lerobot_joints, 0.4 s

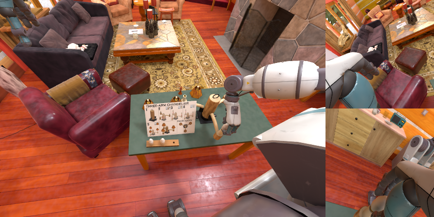R joints 81 88 -105 112 -76 79 47, 301 -506 855, 2 -2 -100, -87 50 -3, 36, tips 21 30 153, 34 86 155, 9 86 154. L joints 83 34 -36 111 50 -114 46, 687 166 1336, 0 0 -100, -100 0 0, 119, tips 22 14 152, 30 -130 154, 6 -130 154. Torso joints 542. Base. Camera 129 -31 1511, 54 -25 -81, -42 -91 0
{"right_j1.pos": 81.5, "right_j2.pos": 88.1, "right_j3.pos": -104.6, "right_j4.pos": 112.2, "right_j5.pos": -75.8, "right_j6.pos": 79.2, "right_j7.pos": 47.3, "right_grip.pos": 30, "right_thumb_x.pos": 21.2, "right_thumb_y.pos": 29.7, "right_thumb_z.pos": 153.1, "right_index_x.pos": 33.8, "right_index_y.pos": 86.4, "right_index_z.pos": 155.0, "right_middle_x.pos": 8.6, "right_middle_y.pos": 86.4, "right_middle_z.pos": 154.2, "left_j1.pos": 83.5, "left_j2.pos": 34.4, "left_j3.pos": -36.1, "left_j4.pos": 110.9, "left_j5.pos": 50.4, "left_j6.pos": -113.6, "left_j7.pos": 45.8, "left_grip.pos": 100, "left_thumb_x.pos": 21.5, "left_thumb_y.pos": 13.6, "left_thumb_z.pos": 151.9, "left_index_x.pos": 29.9, "left_index_y.pos": -129.6, "left_index_z.pos": 153.6, "left_middle_x.pos": 5.8, "left_middle_y.pos": -130.1, "left_middle_z.pos": 154.5, "t1.pos": 541.9, "forward.pos": 0.0, "left.pos": 0.0, "turn_left.pos": 0.0}

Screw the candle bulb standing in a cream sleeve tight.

{"right_j1.pos": 87.0, "right_j2.pos": 82.9, "right_j3.pos": -112.5, "right_j4.pos": 121.6, "right_j5.pos": -101.2, "right_j6.pos": 93.2, "right_j7.pos": 22.3, "right_grip.pos": 30, "right_thumb_x.pos": 21.4, "right_thumb_y.pos": 29.9, "right_thumb_z.pos": 153.2, "right_index_x.pos": 33.8, "right_index_y.pos": 87.1, "right_index_z.pos": 155.1, "right_middle_x.pos": 8.6, "right_middle_y.pos": 86.5, "right_middle_z.pos": 154.2, "left_j1.pos": 83.3, "left_j2.pos": 34.4, "left_j3.pos": -36.1, "left_j4.pos": 111.0, "left_j5.pos": 50.4, "left_j6.pos": -113.6, "left_j7.pos": 45.8, "left_grip.pos": 100, "left_thumb_x.pos": 21.5, "left_thumb_y.pos": 13.6, "left_thumb_z.pos": 151.9, "left_index_x.pos": 29.9, "left_index_y.pos": -129.6, "left_index_z.pos": 153.6, "left_middle_x.pos": 5.8, "left_middle_y.pos": -130.1, "left_middle_z.pos": 154.5, "t1.pos": 542.5, "forward.pos": 0.0, "left.pos": 0.0, "turn_left.pos": 0.0}
